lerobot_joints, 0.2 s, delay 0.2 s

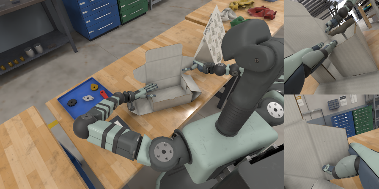R joints 111 66 46 117 -12 7 -20, 537 -145 126, 19 91 -37, 98 -16 11, 0, tips 14 33 104, 17 43 106, 4 43 103, -10 41 102. L joints 102 53 50 100 -5 -35 -85, 476 106 30, -12 -54 -83, -38 80 -46, 42, tips 59 -72 73, 28 -123 78, 5 -132 82, -18 -126 76. Torso joints 618. Base. Camera -117 311 814, 62 -17 -76, -34 -94 -7
{"right_j1.pos": 111.4, "right_j2.pos": 66.4, "right_j3.pos": 46.3, "right_j4.pos": 117.0, "right_j5.pos": -12.1, "right_j6.pos": 7.0, "right_j7.pos": -20.5, "right_grip.pos": 0, "right_thumb_x.pos": 14.0, "right_thumb_y.pos": 33.4, "right_thumb_z.pos": 104.1, "right_index_x.pos": 17.4, "right_index_y.pos": 43.3, "right_index_z.pos": 105.8, "right_middle_x.pos": 3.8, "right_middle_y.pos": 43.0, "right_middle_z.pos": 103.4, "right_ring_x.pos": -10.4, "right_ring_y.pos": 40.7, "right_ring_z.pos": 102.1, "left_j1.pos": 102.3, "left_j2.pos": 53.2, "left_j3.pos": 49.8, "left_j4.pos": 99.8, "left_j5.pos": -4.7, "left_j6.pos": -34.8, "left_j7.pos": -84.8, "left_grip.pos": 52, "left_thumb_x.pos": 59.4, "left_thumb_y.pos": -72.5, "left_thumb_z.pos": 73.2, "left_index_x.pos": 28.5, "left_index_y.pos": -122.7, "left_index_z.pos": 78.4, "left_middle_x.pos": 5.0, "left_middle_y.pos": -132.0, "left_middle_z.pos": 82.0, "left_ring_x.pos": -18.4, "left_ring_y.pos": -125.9, "left_ring_z.pos": 76.3, "t1.pos": 617.7, "forward.pos": 0.0, "left.pos": 0.0, "turn_left.pos": 0.0}

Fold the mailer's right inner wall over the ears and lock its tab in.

{"right_j1.pos": 111.2, "right_j2.pos": 66.0, "right_j3.pos": 46.3, "right_j4.pos": 116.5, "right_j5.pos": -11.9, "right_j6.pos": 6.9, "right_j7.pos": -20.2, "right_grip.pos": 0, "right_thumb_x.pos": 14.1, "right_thumb_y.pos": 58.4, "right_thumb_z.pos": 91.1, "right_index_x.pos": 15.8, "right_index_y.pos": 22.6, "right_index_z.pos": 96.0, "right_middle_x.pos": 3.4, "right_middle_y.pos": 40.0, "right_middle_z.pos": 101.4, "right_ring_x.pos": -9.3, "right_ring_y.pos": 37.4, "right_ring_z.pos": 100.2, "left_j1.pos": 100.9, "left_j2.pos": 52.2, "left_j3.pos": 49.7, "left_j4.pos": 99.1, "left_j5.pos": -4.8, "left_j6.pos": -34.7, "left_j7.pos": -84.4, "left_grip.pos": 61, "left_thumb_x.pos": 61.9, "left_thumb_y.pos": -65.0, "left_thumb_z.pos": 77.4, "left_index_x.pos": 28.5, "left_index_y.pos": -122.6, "left_index_z.pos": 78.7, "left_middle_x.pos": 5.1, "left_middle_y.pos": -132.2, "left_middle_z.pos": 82.0, "left_ring_x.pos": -19.6, "left_ring_y.pos": -123.7, "left_ring_z.pos": 79.5, "t1.pos": 616.9, "forward.pos": -0.1, "left.pos": 0.0, "turn_left.pos": 0.0}
